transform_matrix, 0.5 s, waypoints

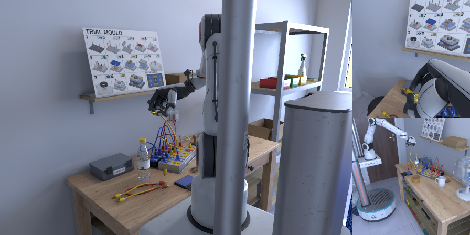R 572 -249 353, 9 57 -81, 99 6 15, 0, tips 25 51 155, 27 79 157, 9 63 91, -14 60 81, -31 59 74. Base. Camera -280 540 641, 65 -71 -25, -74 -68 0
matrix: -0.140 0.986 0.089 0.572 0.817 0.064 0.574 -0.249 0.560 0.153 -0.814 0.353; gripper: 0.000; thumb: 0.025 0.051 0.155; index: 0.027 0.079 0.157; middle: 0.009 0.063 0.091; ring: -0.014 0.060 0.081; little: -0.031 0.059 0.074
base: 0.000 0.000 0.000

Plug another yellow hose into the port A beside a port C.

matrix: -0.140 0.986 0.090 0.572 0.817 0.064 0.573 -0.249 0.559 0.153 -0.815 0.353; thumb: 0.029 0.081 0.138; index: 0.032 0.052 0.138; middle: 0.009 0.064 0.090; ring: -0.015 0.061 0.080; little: -0.030 0.059 0.074
